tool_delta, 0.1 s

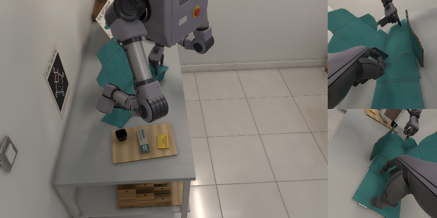R -50 1093 1401, 0 100 1, -44 1 -90, 45, tips 16 7 124, 24 90 125, 5 43 73, -11 40 64, -27 38 58. L -260 1068 1036, 0 98 20, 0 20 -98, 0, tips 32 -78 95, 26 -110 122, 5 -40 64, -11 -37 59, -27 -36 54. Base. Camera 1110, -1 72 69, 100 2 0

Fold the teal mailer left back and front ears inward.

R502500510501500500501t500499500i500498501m500500499r500500500l500500499 L500500500500500500500t501500500i500500500m500500500r500499500l500500500 B500500500
